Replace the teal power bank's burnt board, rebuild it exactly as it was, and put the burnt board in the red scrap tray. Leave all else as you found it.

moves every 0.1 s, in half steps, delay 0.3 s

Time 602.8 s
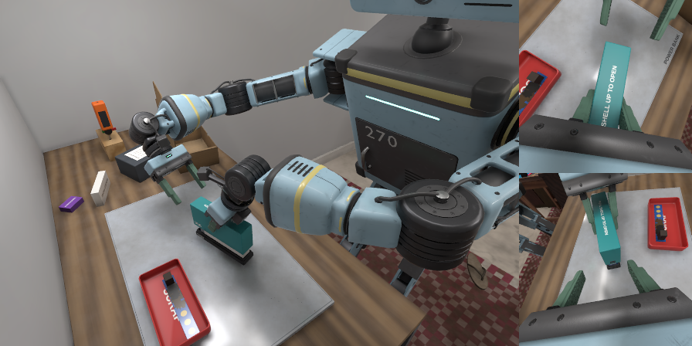C535 R453622397557570456439500421077e480583472 L472632376461586531561499579038e560576320

hold
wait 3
L494498501503500491500
L490498500505500485500
L492504501506500489500
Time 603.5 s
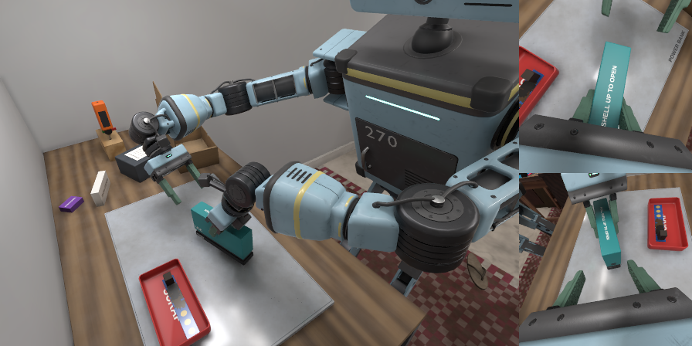C535 R453622397557570456439500421077e480583472 L472634376460586531561500579038e560577320

L498508500
L502506500500500500500
L504502497
L503504495503500504500
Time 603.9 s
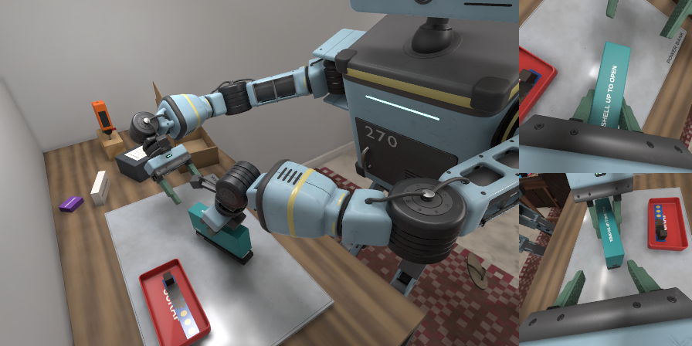C535 R453622397557570456439500421077e480583472 L471635376467588534561492579038e558578324

L504504497505500507500
L504504501
L505502503
L505502505496500503500
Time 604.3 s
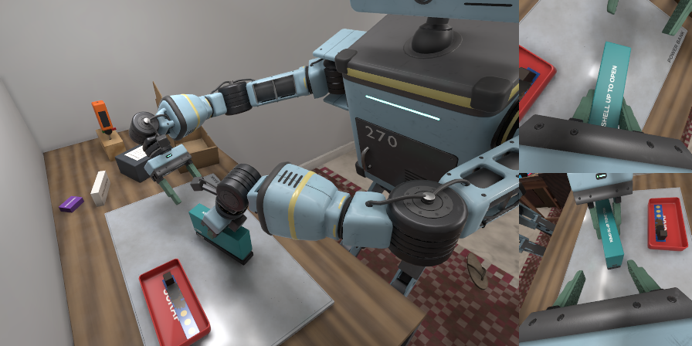C535 R453622397557570456439500421077e480583472 L472636376465587535561493579038e559579322

L503502506493500505500
L503502504493500505500
L500500502495500505500
L500500502
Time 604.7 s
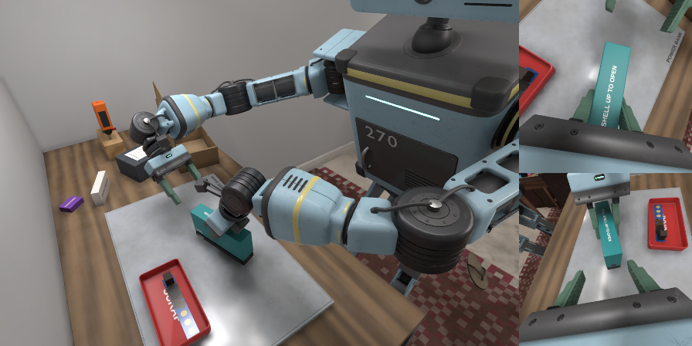C535 R453622397557570456439500421077e480583472 L472636376462586534561496579038e560578320

hold
hold
L500504500
L500508500
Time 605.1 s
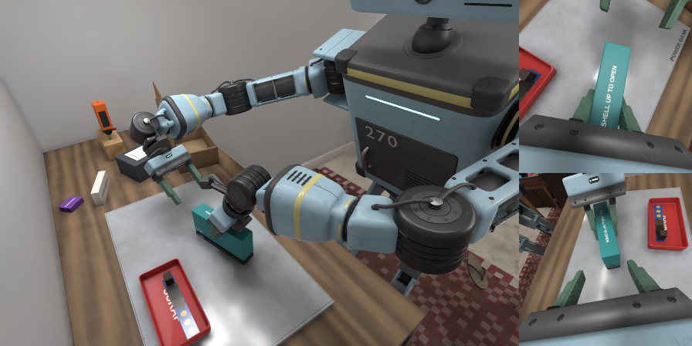C535 R453622397557570456439500421077e480583472 L472636377460586531561500579038e560578320

L500512500
L500516500
L500522500
L500526500
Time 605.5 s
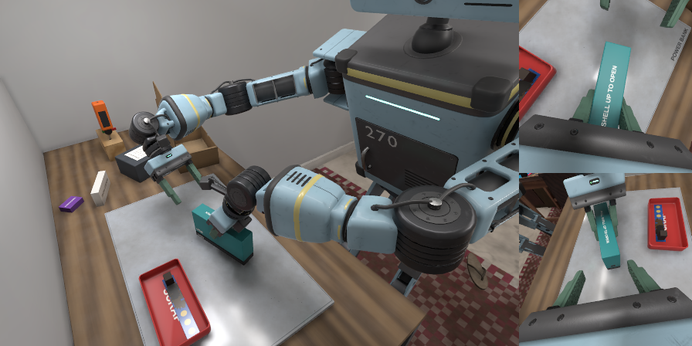C535 R453622397557570456439500421077e480583472 L472637377460586531561500579038e560578321

L500532500
L500538500
L500542500
L500544500
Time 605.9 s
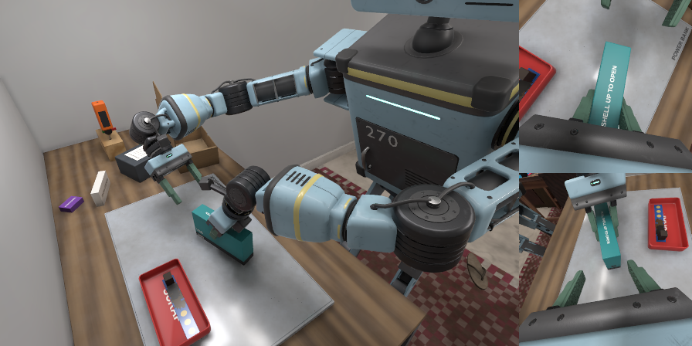C535 R453622397557570456439500421077e480583472 L472637377461587531561500579038e560578321

L500546500
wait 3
L500534500
L500522500
L502508500
L502498500
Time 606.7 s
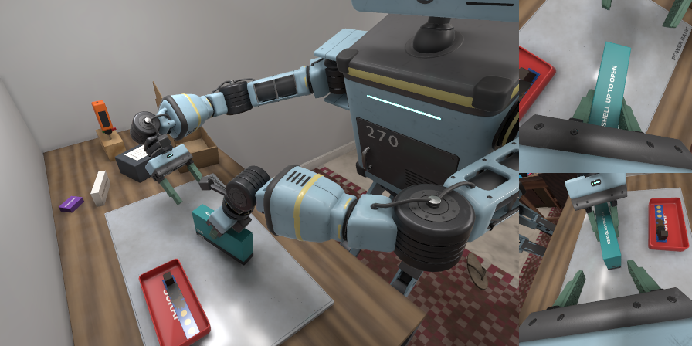C535 R454622397557570456439500421077e480583472 L472637377461587531561500579038e560579321

L500496500
hold
L500496500
hold
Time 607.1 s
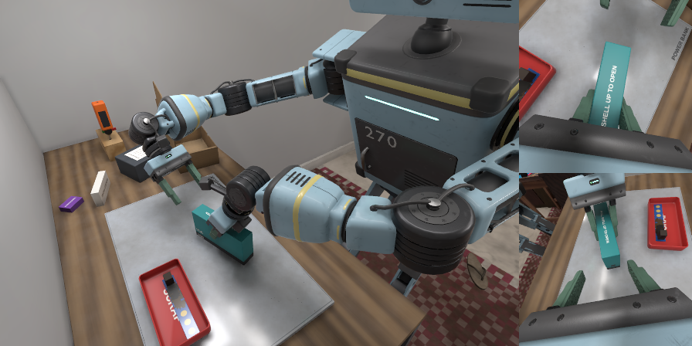C535 R453622397557570456439500421077e480583472 L472637377461587531561500579038e560578320

hold
hold
L502500500
hold
L500500500500500500527
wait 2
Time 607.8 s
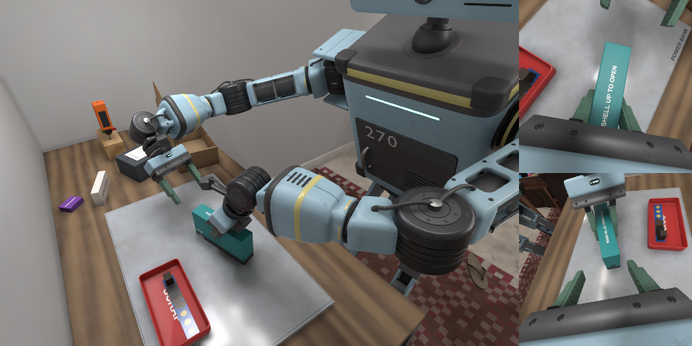C535 R453622397557570456439500421077e480583472 L473637377460586531561500579038e560578320

hold
L502498500
L502474500
L500448500
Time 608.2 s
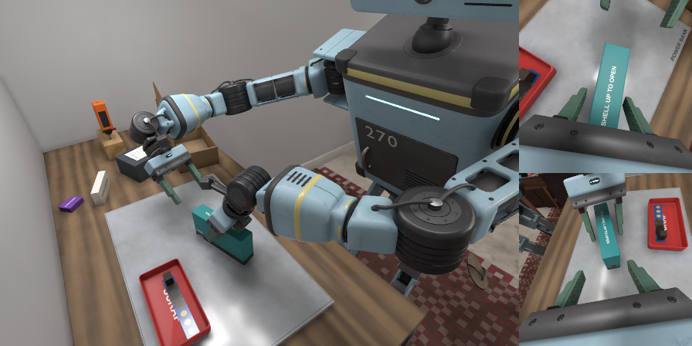C535 R453622397557570456439500421077e480583472 L472637377460586531561500579065e560578320

L500434500
L502436500
L511442494
L520450486
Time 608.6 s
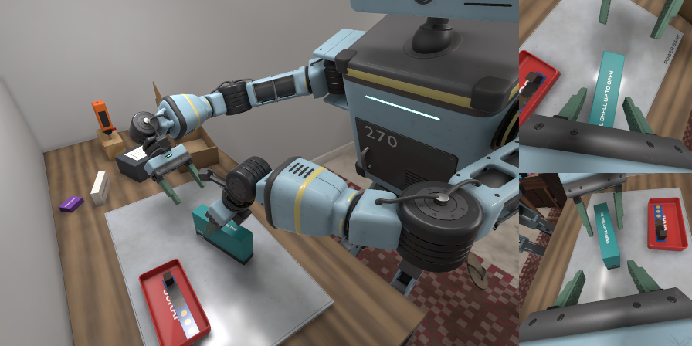C535 R453622397557570456439500421077e480583472 L473627377460586531561500579065e560574319

L525452479
L527450479
L522460484
L514474489
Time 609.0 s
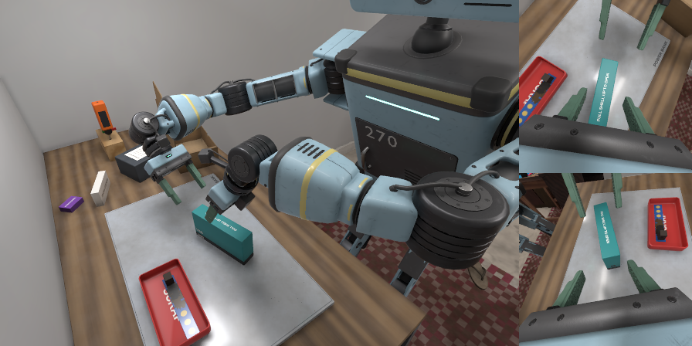C535 R453622397557570456439500421077e480583472 L476616374460586531561500579065e562567314

L507488495
hold
hold
hold
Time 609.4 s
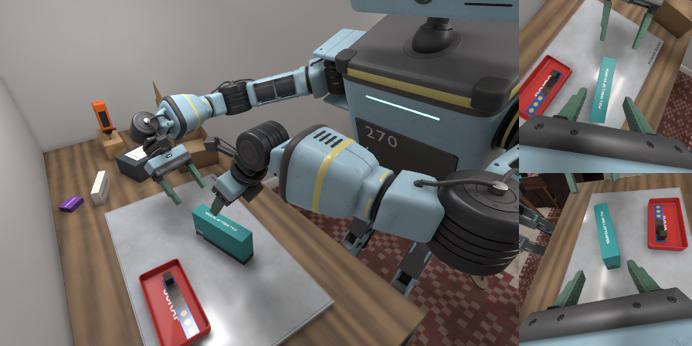C535 R453622397557570456439500421077e480583472 L480609371460586531561500579065e564564310

hold
hold
hold
hold
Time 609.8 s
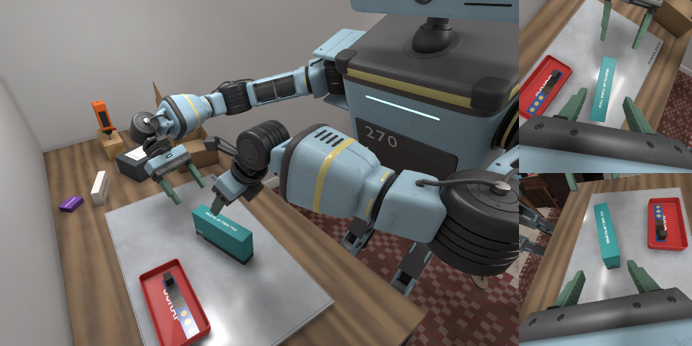C535 R453622397557570456439500421077e480583472 L480609371460586531561500579065e564564310

hold
hold
hold
hold
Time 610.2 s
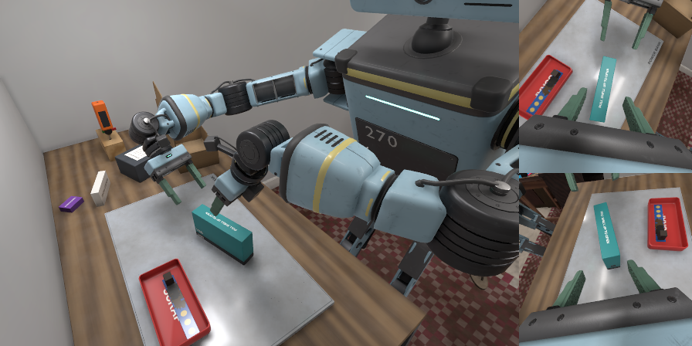C535 R453622397557570456439500421077e480583472 L480609371460586531561500579065e564564310

done
